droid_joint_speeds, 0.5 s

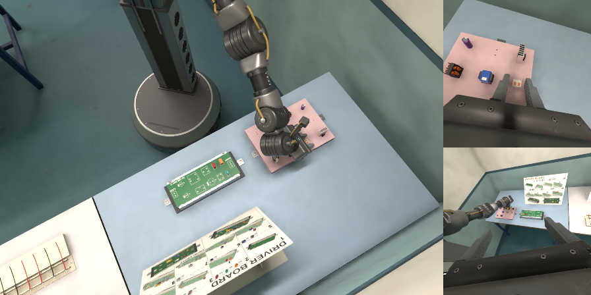R joints 154 18 -122 144 -5 -17 -26, 333 48 613, 28 78 -56, 92 -39 -9, 110. L joints 23 39 -8 35 -8 -81 -56, 346 741 39, -47 49 -73, 72 69 0, 32. Torso joints 921. Camera 787 626 1037, -33 -16 -93, -26 96 -7

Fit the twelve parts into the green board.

[0.00, 0.00, 0.00, 0.00, 0.00, 0.00, 0.00, 0.00, 0.00, 0.00, 0.00, 0.00, 0.00, 0.00, 0.00, 1.00, 0.000]
